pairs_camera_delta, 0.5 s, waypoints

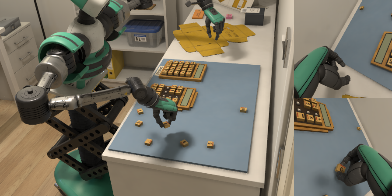R 69 93 1273, 8 84 53, 88 -31 36, 7, tips 15 32 124, 15 63 125, 7 44 64, -10 41 57, -21 40 52. L 329 -306 1696, 8 83 55, -60 -40 69, 15, tips 15 -26 124, 15 -68 126, 6 -43 74, -10 -41 65, -21 -39 60. Base. Camera 844, -9 -83 -55

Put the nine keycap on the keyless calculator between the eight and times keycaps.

R: position x=+11 y=-64 z=+76 rotation rx=-5.1 ry=-44.6 rz=-28.4 grip=-7 thumb thumb_x=+1 thumb_y=+14 thumb_z=-4 index index_x=+2 index_y=-13 index_z=-4 middle middle_x=+0 middle_y=+0 middle_z=-1 ring ring_x=-1 ring_y=+1 ring_z=-1 little little_x=+0 little_y=+1 little_z=-1 | L: position x=+0 y=+0 z=+0 grip=-1 thumb thumb_x=+0 thumb_y=+0 thumb_z=+0 index index_x=+0 index_y=+0 index_z=+0 middle middle_x=+0 middle_y=+0 middle_z=+0 ring ring_x=+0 ring_y=+0 ring_z=+0 little little_x=+0 little_y=+0 little_z=+0
